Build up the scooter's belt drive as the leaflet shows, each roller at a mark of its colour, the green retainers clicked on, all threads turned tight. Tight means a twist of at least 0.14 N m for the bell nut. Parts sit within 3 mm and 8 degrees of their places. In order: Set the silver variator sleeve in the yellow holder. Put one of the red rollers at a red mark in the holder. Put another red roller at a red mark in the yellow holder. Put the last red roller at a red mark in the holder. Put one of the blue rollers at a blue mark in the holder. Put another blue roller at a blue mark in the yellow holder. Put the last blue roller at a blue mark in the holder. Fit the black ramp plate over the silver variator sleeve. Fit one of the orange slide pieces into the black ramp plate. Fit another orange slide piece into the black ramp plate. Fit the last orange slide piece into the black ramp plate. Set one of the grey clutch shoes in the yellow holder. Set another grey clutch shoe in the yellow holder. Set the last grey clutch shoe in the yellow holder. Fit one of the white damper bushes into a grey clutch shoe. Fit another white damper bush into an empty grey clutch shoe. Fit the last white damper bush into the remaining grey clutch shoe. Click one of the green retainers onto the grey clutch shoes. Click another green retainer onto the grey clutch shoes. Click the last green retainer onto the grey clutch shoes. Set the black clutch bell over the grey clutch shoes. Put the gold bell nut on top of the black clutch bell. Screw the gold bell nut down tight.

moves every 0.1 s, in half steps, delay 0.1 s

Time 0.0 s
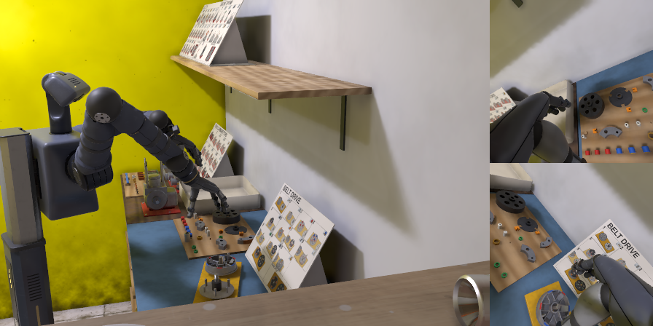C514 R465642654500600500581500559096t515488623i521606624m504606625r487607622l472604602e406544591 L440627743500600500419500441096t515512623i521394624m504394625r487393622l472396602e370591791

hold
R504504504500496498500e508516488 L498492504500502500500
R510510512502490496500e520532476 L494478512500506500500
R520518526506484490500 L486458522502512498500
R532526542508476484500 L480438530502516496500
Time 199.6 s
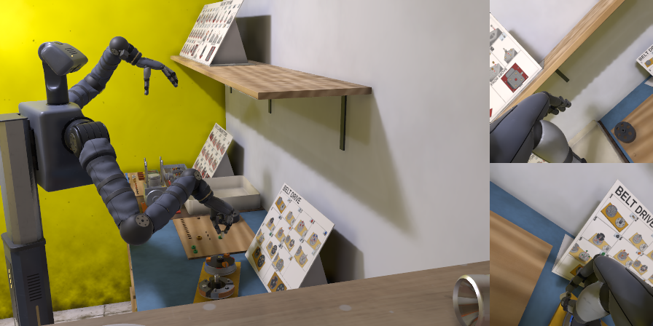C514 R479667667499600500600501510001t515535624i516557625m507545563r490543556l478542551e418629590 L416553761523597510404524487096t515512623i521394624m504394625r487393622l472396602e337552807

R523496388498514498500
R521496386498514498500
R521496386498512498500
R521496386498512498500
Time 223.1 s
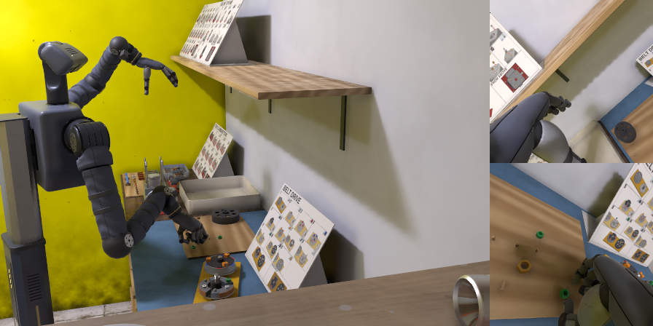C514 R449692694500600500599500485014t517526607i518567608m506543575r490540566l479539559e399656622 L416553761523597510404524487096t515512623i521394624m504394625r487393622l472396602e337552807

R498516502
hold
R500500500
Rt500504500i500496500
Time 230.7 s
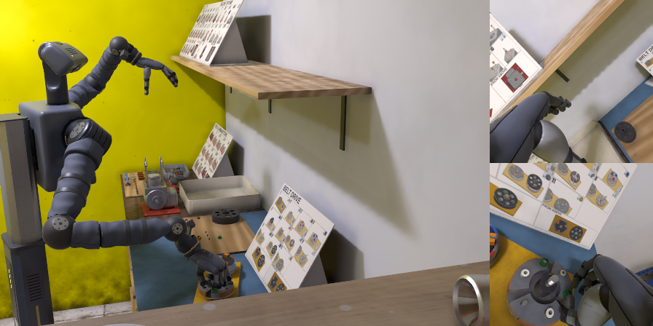C514 R475683600503600501599497485002t518534606i519559608m507543574r490540566l479539559e374627575 L416553761523597510404524487096t515512623i521394624m504394625r487393622l472396602e337552807

Rt500502500i500495500
Rt500503500i500495500
Rt500503500i501495500
Rt500503500
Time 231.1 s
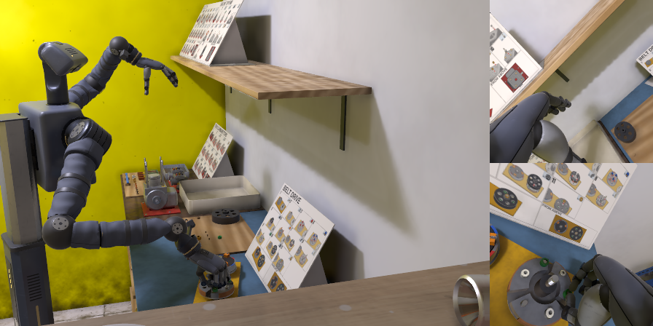C514 R475683600503600501599497485000t518536606i519553608m507543574r490540566l479539559e374627575 L416553761523597510404524487096t515512623i521394624m504394625r487393622l472396602e337552807

Rt500503500i500498499
Rt500504500
R500506500t500504500
R500514500t500505500i500499500
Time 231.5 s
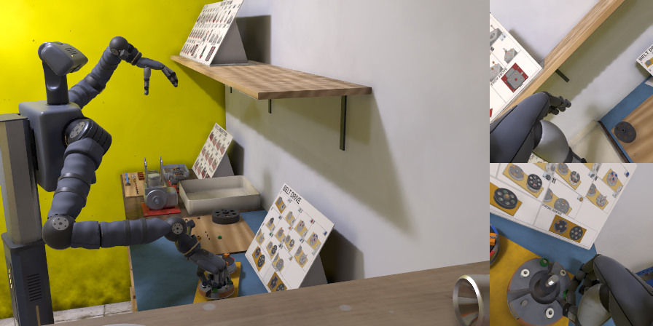C514 R475684600503600501599497485000t518540607i519552608m507543574r490540566l479539559e374627575 L416553761523597510404524487096t515512623i521394624m504394625r487393622l472396602e337552807

R500516500t500502498i501497498m500500499r500500499l500500499
R498516500t501505496i502493496m500500497r500500498l500500498
R498522500t502514490i503485490r500500497l500500497
R498526500t504522483i504478483m500500497r500500497
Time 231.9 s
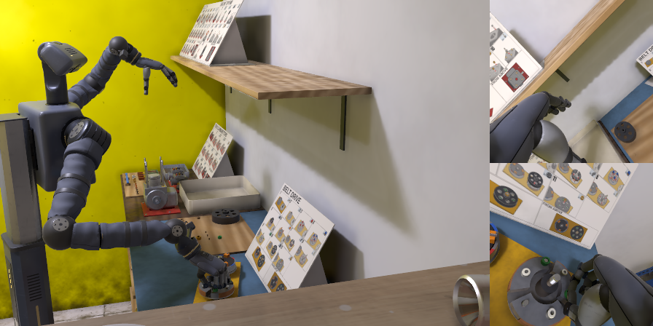C514 R475685600504600501599496485000t517541605i521550606m507543572r490540564l479539557e374628576 L415552761523597510404525487096t515512623i521394624m504394625r487393622l472396602e337552807

R498530500t504523484m500500497r500500497l501501498
R498532498m500500497r500500497l501501498
Rm500500497r500500497l501501498
Rm500500497r500500497l500500498
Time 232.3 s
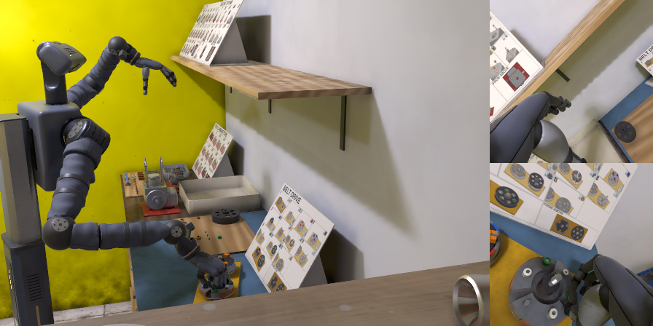C514 R475685600505600501599495485000t516541604i520550606m507543568r490540560l479540555e374629576 L414552761524597510404525487096t515512623i521394624m504394625r487393622l472396602e337552807

Rm500500497l500500498
Rm500500497r500501498l500500498
Rr500501498l500501498
Rm500501498
R498530496
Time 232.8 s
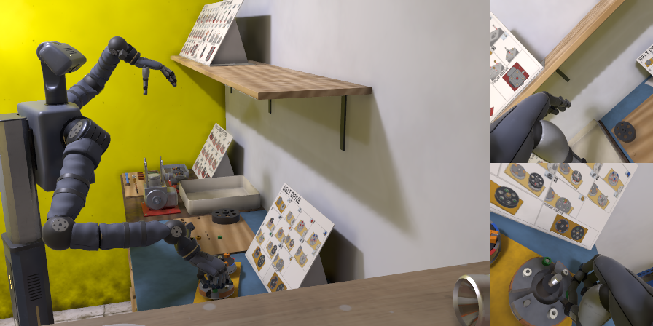C514 R475685600505600501599495485000t516541604i520550606m507544564r491541557l479541552e374629576 L414552761524597510404525487096t515512623i521394624m504394625r487393622l472396602e337552807

R498514496t504515490i503487490m500500502r499500501l500500501
R498496496t502500499i500503499m500500506r500499504l501498505
R500472498t501488502i498515501m499501508r500499508l500499504
R500448506t501485503i498517502m499500508l500499506e506476484
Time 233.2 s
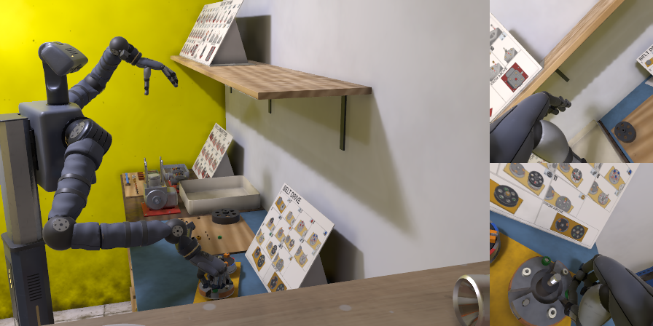C514 R476683600503600501599497485000t517539604i519555606m507544569r490540561l479540555e374627575 L416553760523597510404524487096t515512623i521394624m504394625r487393622l472396602e337552807

R500434528500498500500i498513502r500501504
R507432556502492500500t500494500r500500502l501499503
R513454582502486500500r500500501
R517480600502482502500l500500501
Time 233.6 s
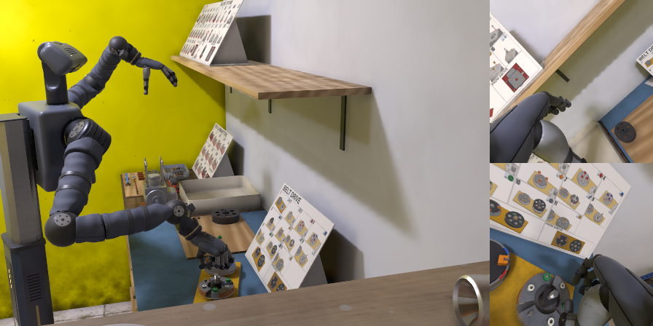C514 R477670611503600502599497490014t517527606i518568608m506544574r490540566l479539559e380625573 L415552761523597510404525487096t515512623i521394624m504394625r487393622l472396602e337552807

R513494608500478502500
R507498610500474502500e564502509
R503496610502470500500e566496509
R501494610502466500500
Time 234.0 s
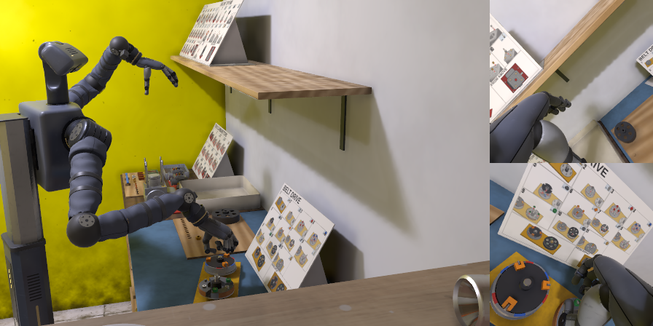C514 R478669635502600503600498510014t517526606i518568608m506544574r490540566l478539560e394625576 L416552761523597510404524487096t515512623i521394624m504394625r487393622l472396602e337552807

R499492610500464502500
R497492610500464502500
R497494610500464502500
R495496610500464500500
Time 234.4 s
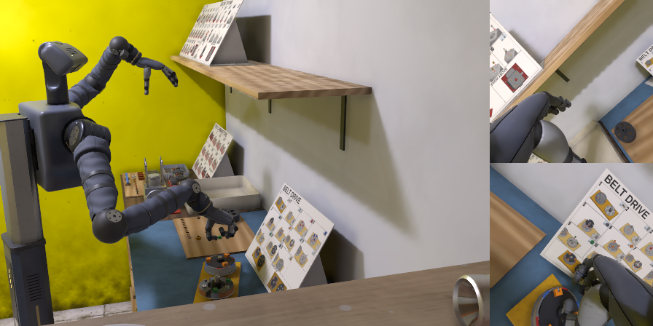C514 R478668659500600502593500536014t517526606i518568608m506544574r490540566l478539560e411625582 L416553761523597510404524487096t515512623i521394624m504394625r487393622l472396602e337552807

R495502610500466500500
R495508610500468500500
R495514610500468500500
R495518610500470500500
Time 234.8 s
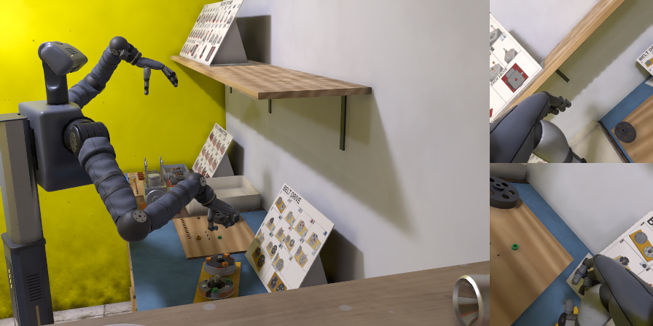C514 R476669683499600500581500558014t517526606i518568608m506544574r490540566l478539560e422632596 L416552761523597510404524487096t515512623i521394624m504394625r487393622l472396602e337552807

R495524608502472500500
R495532604502474500500
R495540596500478498500
R495544584500482498500
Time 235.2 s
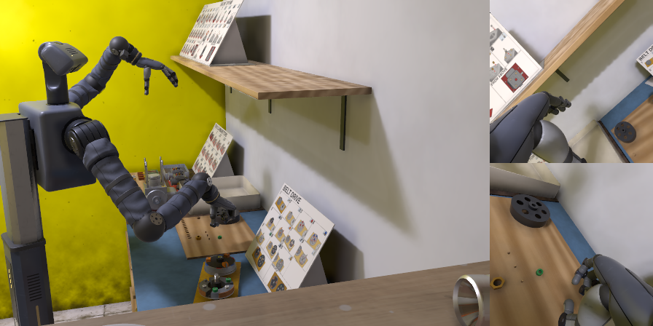C514 R475676706499600500569501573014t517526606i518568608m506544574r490540566l478539560e427639615 L416553761523597510404524487096t515512623i521394624m504394625r487393622l472396602e337552807

R497546562500486498500
R498544542502492498500
R498534524502496500500
R498526510
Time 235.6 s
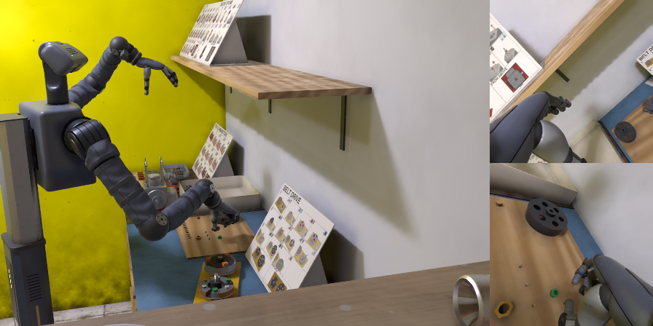C514 R475685716500600500563500578014t517526606i518568608m506544574r490540566l478539560e427643624 L416553761523597510404524487096t515512623i521394624m504394625r487393622l472396602e337552807

R498514502
hold
hold
hold
R494518502
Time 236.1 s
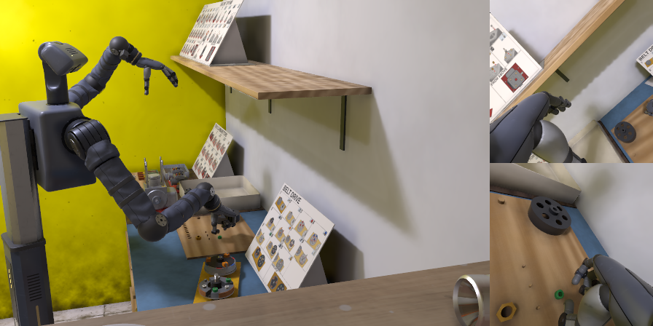C514 R474687717500600500563500578014t517526606i518568608m506544574r490540566l478539560e427643624 L416553761523597510404524487096t515512623i521394624m504394625r487393622l472396602e337552807

R488534504
R490536504
R496526502
R498516500
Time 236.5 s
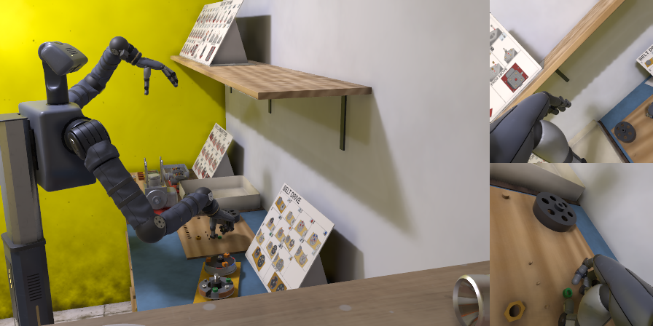C514 R473693717500600500563500578014t517526606i518568608m506544574r490540566l478539560e424645625 L416553761523597510404524487096t515512623i521394624m504394625r487393622l472396602e337552807

hold
hold
Rt500504500i500496500
Rt500505500i500495500
hold
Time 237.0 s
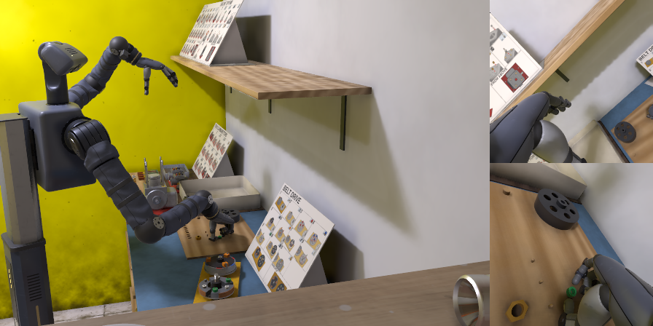C514 R473695717500600500563500578012t517528606i518566607m506544574r490540566l478539560e424645625 L416553761523597510404524487096t515512623i521394624m504394625r487393622l472396602e337552807

R500500500i500495500
hold
Rt500501500i500495500
Rt500502500i500495500
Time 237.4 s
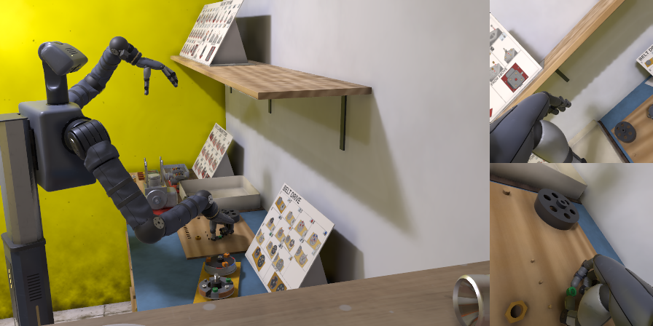C514 R473695717500600500563500578005t517532606i518561608m506543574r490540566l478539560e424645625 L416553761523597510404524487096t515512623i521394624m504394625r487393622l472396602e337552807

Rt500503500i500498500
Rt500500499i500499499l500500499
Rt501502498i501497498m500500497r500500497l501500497
hold
Rt501504499i501496499m500500497r500500497
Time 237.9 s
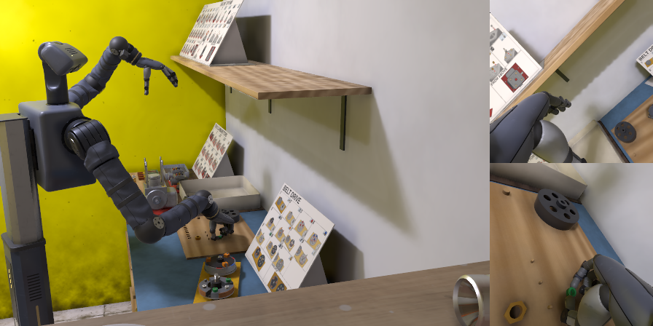C514 R473695717500600500563500578004t518532606i518559607m506544572r490540564l479539558e424645625 L416553761523597510404524487096t515512623i521394624m504394625r487393622l472396602e337552807

Rt500503499m500500497r500500497l500500498
Rm500500497l500500498
Rm500500497r500500497l500500498
R500498500i500496498m500500497l500501498
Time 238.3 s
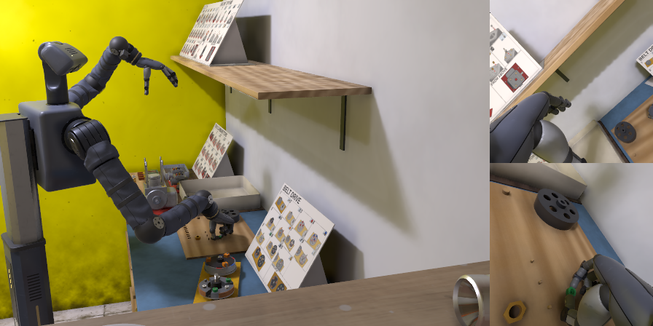C514 R472694717500600500563500578003t518533606i519559608m506544568r491540561l479539555e424645625 L416553761523597510404524487096t515512623i521394624m504394625r487393622l472396602e337552807

R500480498
R502456494m500501498r499501498l500501498
R504432476
R506422450500500502500
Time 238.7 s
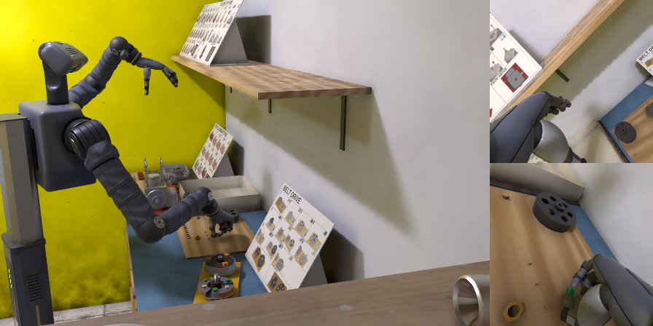C514 R473688716500600500563500578003t518533606i518559608m506544566r490540559l479540553e426643622 L416553761523597510404524487096t515512623i521394624m504394625r487393622l472396602e337552807

R507434420502498506500m500500499r500502499l500501499
R507454400502496506500
R507472390500492506500
R507480388500488504500
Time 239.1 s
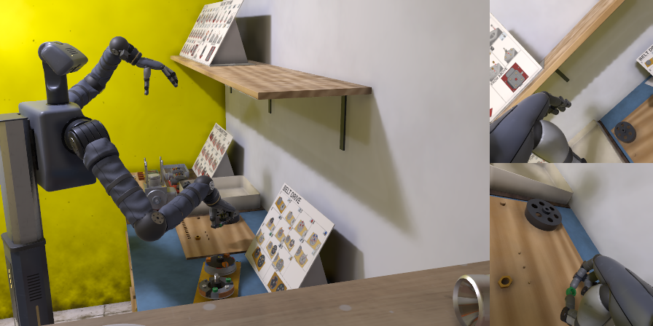C514 R474675698497600501561501579004t518533606i518559608m506544565r490542557l478541552e427633603 L416553761523597510404524487096t515512623i521394624m504394625r487393622l472396602e337552807

R505484386500482504500
R503484386500476504500
R499482390500472502500
R497482392500470502500e489386432
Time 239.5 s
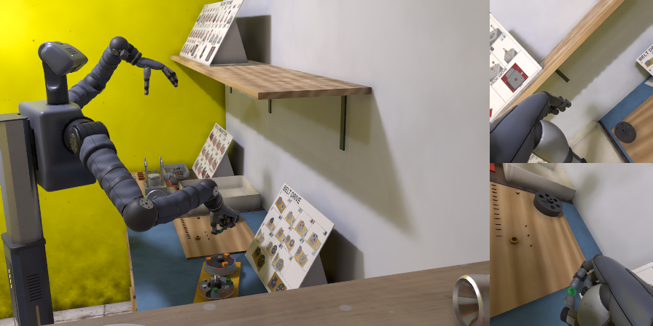C514 R475672673495600500549502587003t518533606i518559608m506544564r490542557l478542552e425611582 L416553761523597510404524487096t515512623i521394624m504394625r487393622l472396602e337552807

R495484404500472502500e482418452
R493486418500474500500e462476466
R489490418500476500500e444518473
R485496402500478498500
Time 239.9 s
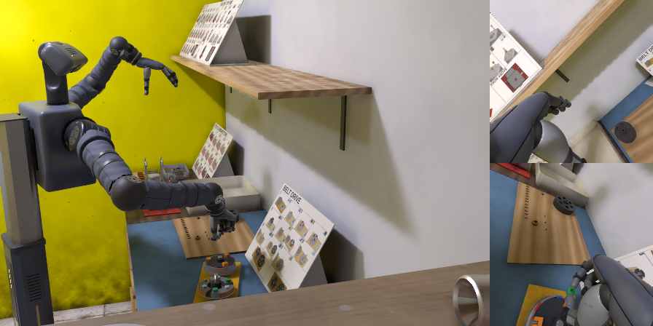C514 R474668653495600500529502596003t518533606i518559608m506544564r490542557l478542552e417602573 L416553761523597510404524487096t515512623i521394624m504394625r487393622l472396602e337552807

R481502388500480496500
R475514384502484498500
R473526392502490498500
R477542410502494498500
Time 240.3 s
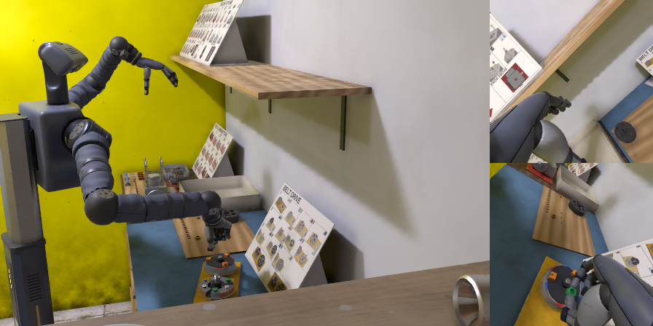C514 R471669629498600501517499599003t518533606i518559608m506544564r490542557l478542552e400610569 L416552760523597510404524487096t515512623i521394624m504394625r487393622l472396602e337552807

R481554430502498498500
R488554458e480516504
R494548482e494510504
R498530494
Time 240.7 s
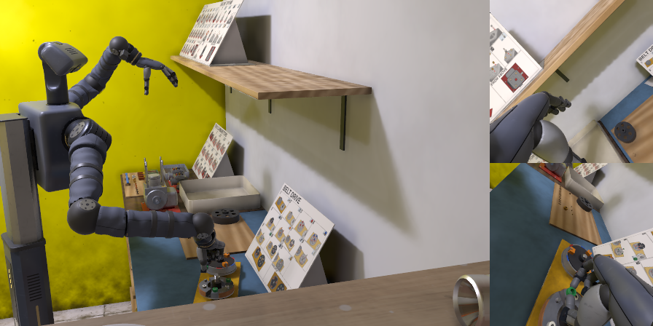C514 R468680616500600503515497599003t518533606i518559608m506544564r490542557l478542552e394614569 L416552760523597510404524487096t515512623i521394624m504394625r487393622l472396602e337552807

R498516500
R498510500
R500508500
hold
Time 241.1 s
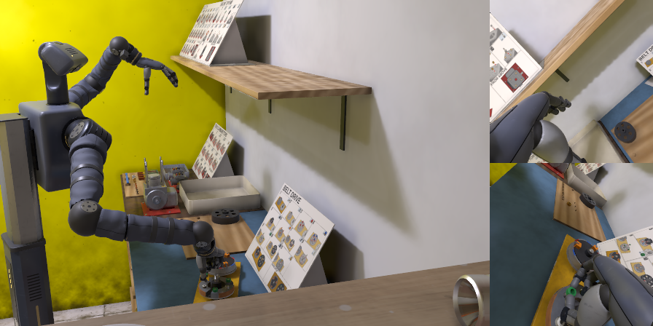C514 R467684616500600502515498599003t518533606i518559608m506544564r490542557l478542552e395616570 L416553761523597510404524487096t515512623i521394624m504394625r487393622l472396602e337552807

hold
hold
R500502500502500500500
R500504500504500500500t499502499
R500506500504500500500
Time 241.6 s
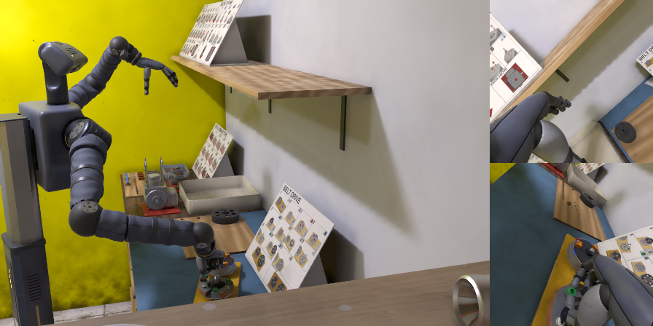C514 R468684616500600503515497599003t518533606i518559608m506544564r490542557l478542552e395616570 L416553761523597510404524487096t515512623i521394624m504394625r487393622l472396602e337552807

R500508498
R500508500
R500508500
hold
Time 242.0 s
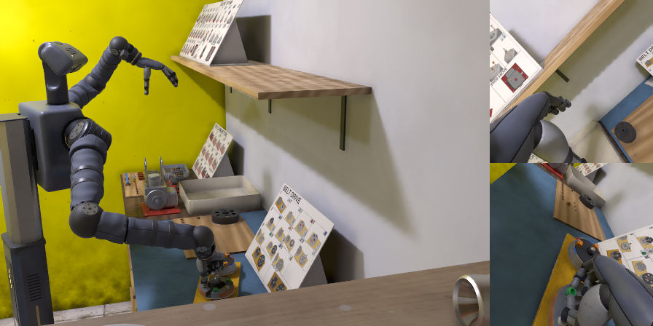C514 R468686616500600505515495599003t517533606i518559608m506544564r490542557l478542552e395617571 L416553761523597510404524487096t515512623i521394624m504394625r487393622l472396602e337552807

hold
hold
Rt500501500i501498499
Rt500500499i500499500
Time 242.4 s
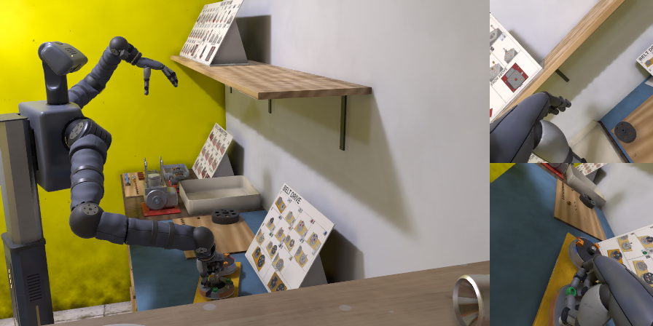C514 R468686616500600505515495599003t517533606i518559608m506544564r490542557l478542552e395617571 L416553761523597510404524487096t515512623i521394624m504394625r487393622l472396602e337552807

Rt500498500i500501500
Rt500497500i499503500
Rt500496500i500504499
Rt500497501
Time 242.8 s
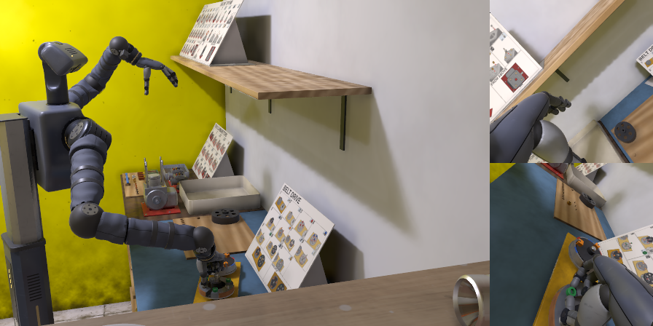C514 R468686616500600505515496599007t517531606i518562608m506544564r490542557l478542552e395617571 L416553761523597510404524487096t515512623i521394624m504394625r487393622l472396602e337552807

Rt500497500
hold
R498498500
R498492500
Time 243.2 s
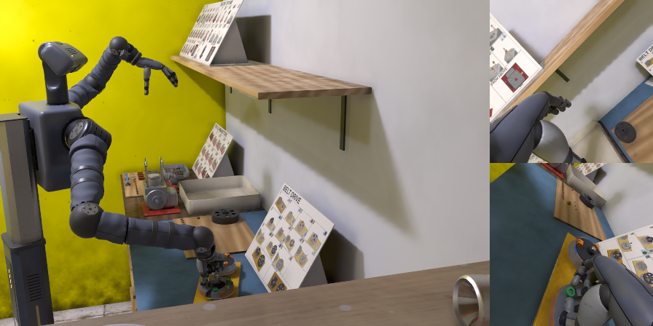C514 R468686616500600504515496599011t517528606i518564607m506544564r490542557l478542552e395617571 L416553761523597510404524487096t515512623i521394624m504394625r487393622l472396602e337552807

R498486500
R498486500t500501500m500499504r500500502l501498502
R498492500i499501500m500500506l500499503
Rm500499507r500498506l500500504
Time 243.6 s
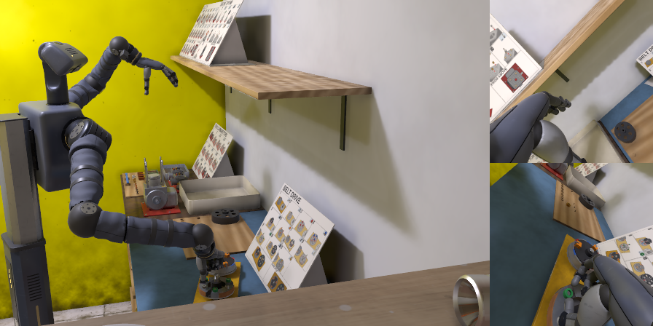C514 R467684616500600505515496599011t518528606i518564607m506544567r490542558l479540553e394616570 L416553761523597510404524487096t515512623i521394624m504394625r487393622l472396602e337552807

Rm500500505l500499503
Rt500504500i500496500m500500504r500499506l501499505
hold
Ri501495500r500500502
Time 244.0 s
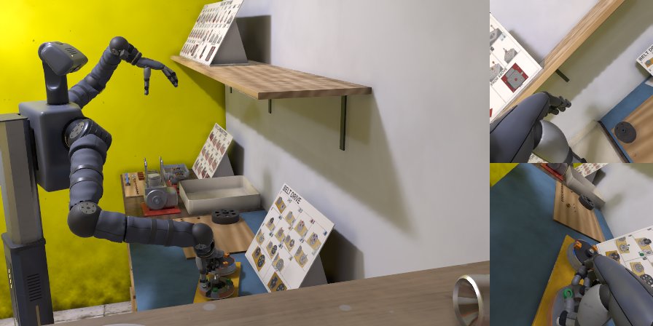C514 R467684616500600505515495599008t518531606i518563608m506543573r490540565l479539558e394616570 L416553761523597510404524487096t515512623i521394624m504394625r487393622l472396602e337552807

Rt500503500i501495500
Ri501495500
Ri500495500
Rt500502500i500495500
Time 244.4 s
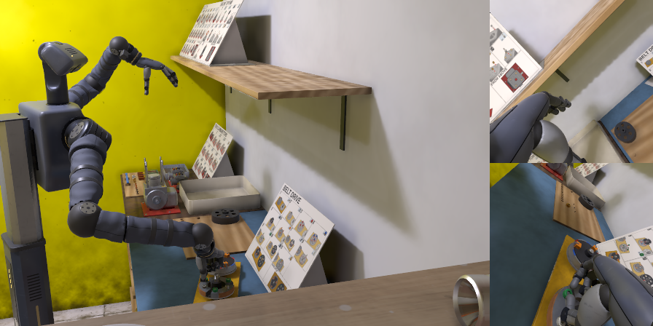C514 R467683616500600505515495599001t518534606i519558608m506544574r490540566l479539560e394616570 L416553761523597510404524487096t515512623i521394624m504394625r487393622l472396602e337552807

Rt500503500i500495500
Ri501495500
Rt500503500
Rt500503500
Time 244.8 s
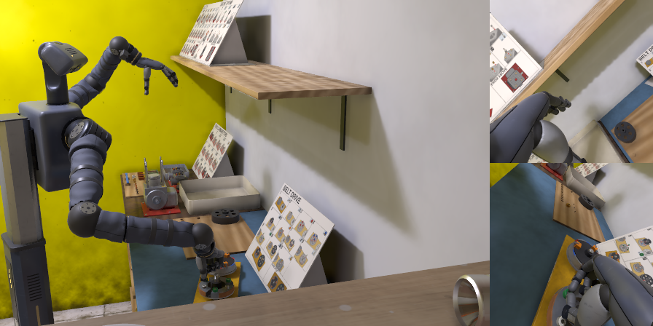C514 R467683616500600505515495599000t518537606i519552608m506544574r490540566l479539560e394616570 L416553761523597510404524487096t515512623i521394624m504394625r487393622l472396602e337552807

R500506500t500504500
R500514500t500504500
R500516500t500504500
R498516500500500502500t501505497i501494497r500500499l500500499
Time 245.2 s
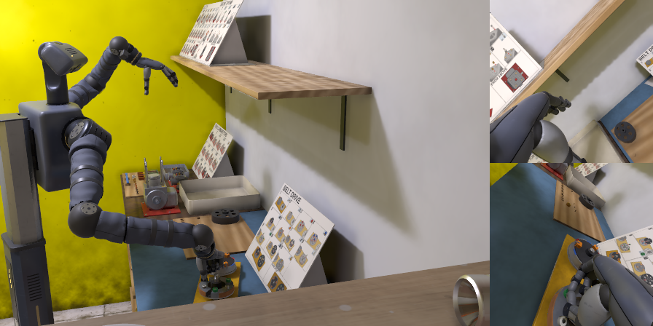C514 R467685616500600505515495599000t517540606i520551608m506544574r490540566l479539560e394617571 L416552761523597510404524487096t515512623i521394624m504394625r487393622l472396602e337552807

R498522500t502514491i503486490m500500497r500500497l500500497
R498528498t504522484i505479483
R498530498t505524483i505479483m500500497r500500497l501500497
R498532498m500500497r500500497l501501498
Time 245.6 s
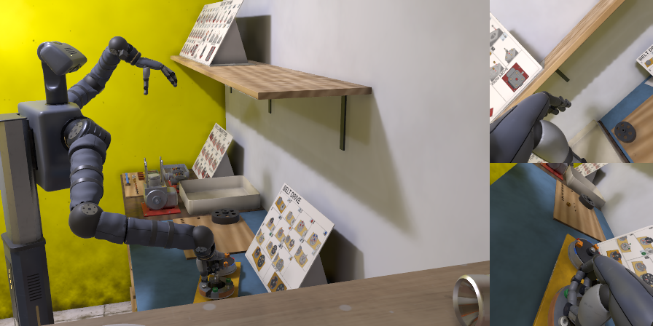C514 R467685616500600505515495599000t517540604i520550606m506544571r490540563l479539557e395618571 L415552761523597510404525487096t515512623i521394624m504394625r487393622l472396602e337552807

R498534498m500500497l501501498
Ri505479484m500500497r500500497l500500498
Rm500500497l500500498
Rm500500497r500501497l500500498
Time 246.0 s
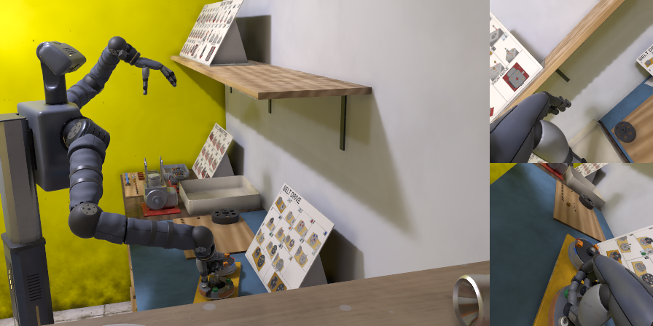C514 R467685616500600505515495599000t517540604i520550606m506544567r490540560l479540554e395618571 L414552761524597510404525487096t515512623i521394624m504394625r487393622l472396602e337552807

Rm500500497l500501498
Rm500500497r500501498l500501498
R498530498t505523484
R498514498t503516491i503487491m500500501r500500501l501499501
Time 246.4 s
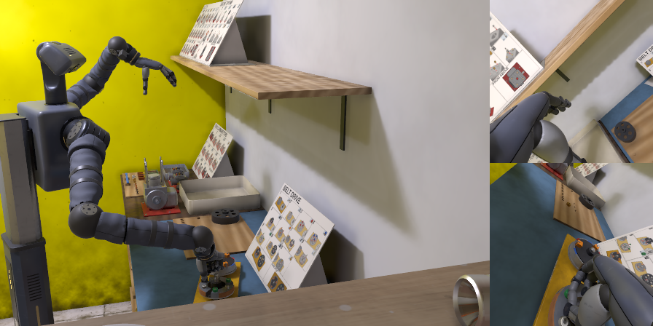C514 R467685616500600505515495599000t517540604i520550606m506544564r490541557l478541552e395618571 L414552761524597510404525487096t515512623i521394624m504394625r487393622l472396602e337552807

R498494498t501506497i500498498m500500504r500500504l501499504e494488492
R498470502t500488502i498515502m500500509r500499508l500499507e494480488
R500446510t499480502i497524501l500499506e494478488
R496432536502500498500m500500505e500478490
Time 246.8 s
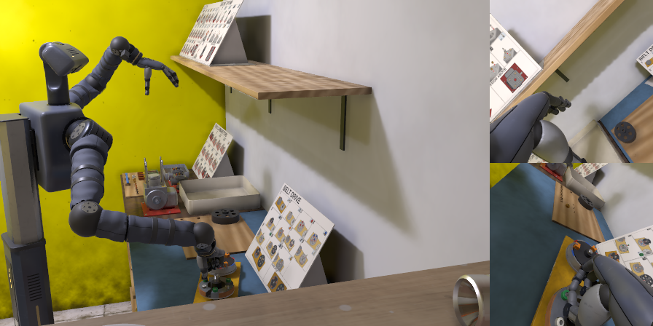C514 R467680617499600505515495599007t517531606i518563607m506544572r491540564l479540558e394615569 L416553760523597510404524487096t515512623i521394624m504394625r487393622l472396602e337552807

R499430566m500500502r499500502
R503450590502500500500m500500502
R505474606504500500500
R505492612t500499499
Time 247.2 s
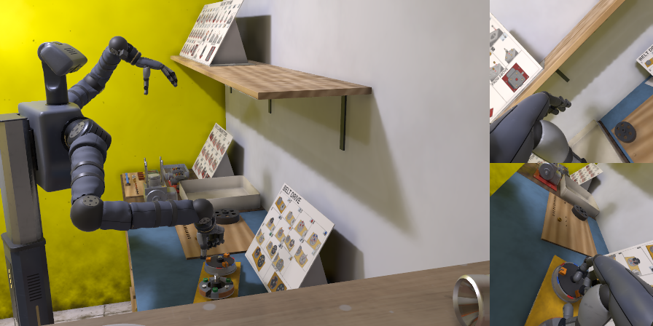C514 R467669635500600507515494599023t516520607i517574607m506544574r490540566l479539559e399611569 L416552761523597510404524487096t515512623i521394624m504394625r487393622l472396602e337552807

R505500614504500500500
R509504614504500498500e576484523
R511506612e580488533
R515508606e568516545
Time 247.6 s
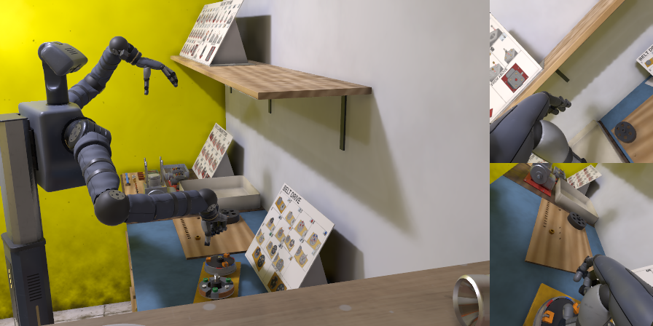C514 R469669660500600508515492599024t516520606i516574607m506544574r490540566l479539559e416609575 L415552761523597510404525487096t515512623i521394624m504394625r487393622l472396602e337552807

R519508602502502498500e549552558
R521508604502502496500e541572572
R523506610500500496500e541576586
R525504612498500496500
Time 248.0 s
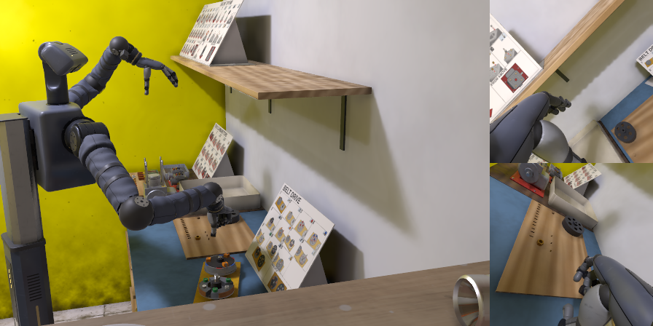C514 R473671683502600508515492598024t516520606i516574607m506544574r490540566l479539559e426622590 L416552760523597510404524487096t515512623i521394624m504394625r487393622l472396602e337552807

R525502614
R523502614498500498500
R519502614496500498500
R515500614496500498500
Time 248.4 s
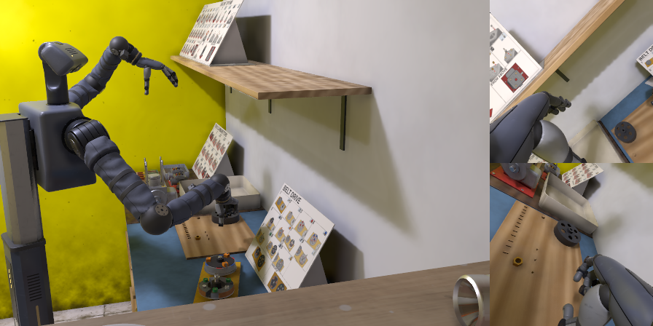C514 R478671708503600505515494599024t516520606i516574607m506544574r490540566l479539559e435632614 L416553761523597510404524487096t515512623i521394624m504394625r487393622l472396602e337552807

R511500614
R509500614498500500500
R505500614496500500500
R501502614
